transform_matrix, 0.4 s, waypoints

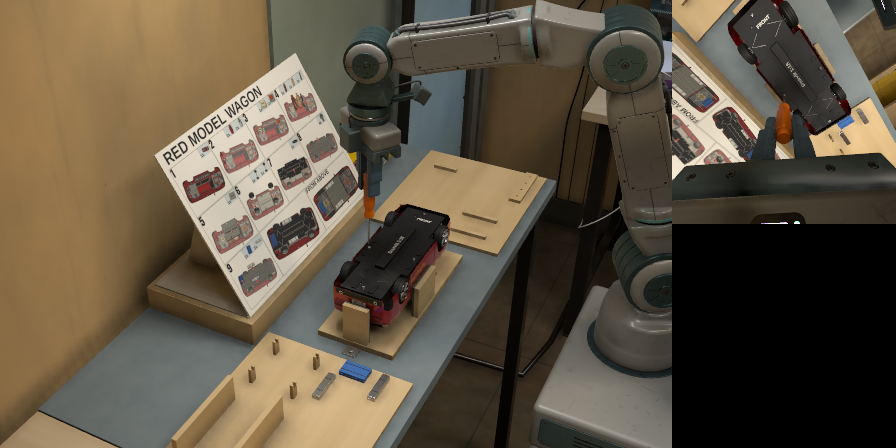R 497 137 224, 1 0 -100, -84 54 0, 17. Camera -48 1219 983, 40 -72 -57, -88 -48 -2
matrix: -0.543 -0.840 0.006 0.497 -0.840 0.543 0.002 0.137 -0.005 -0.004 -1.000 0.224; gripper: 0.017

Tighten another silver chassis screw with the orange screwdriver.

matrix: 0.392 -0.920 0.004 0.496 -0.920 -0.392 -0.003 0.138 0.005 -0.002 -1.000 0.224; gripper: 0.000
